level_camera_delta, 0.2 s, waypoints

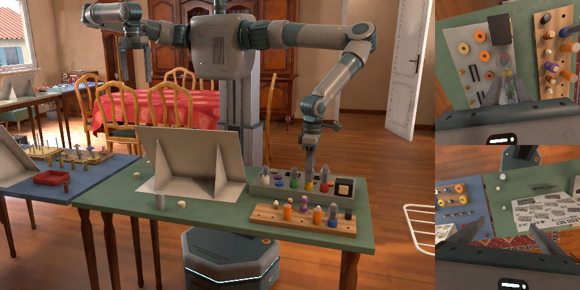R -337 159 1479, 0 100 0, 81 0 -58, 128. L 327 497 1211, 0 100 1, -38 1 -93, 34. Base. Camera 1394, -1 29 96, 100 2 0

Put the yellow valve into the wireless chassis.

R500500501500500500500 L500500500500501500466 B500500500
